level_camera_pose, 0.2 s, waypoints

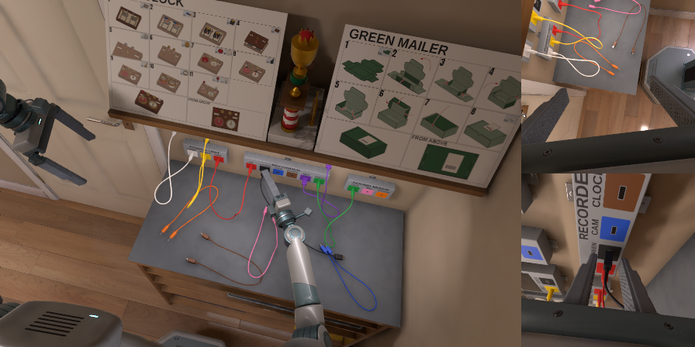R 68 1160 701, -38 0 93, 0 100 0, 35. L -419 796 525, 43 90 3, 8 0 -100, 128. Base. Camera 1285, 4 85 52, 100 -4 0
R517790425462500593500600500035 L395699381543590503508500400128 B500500500

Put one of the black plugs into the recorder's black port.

R520790417461500592501600500035
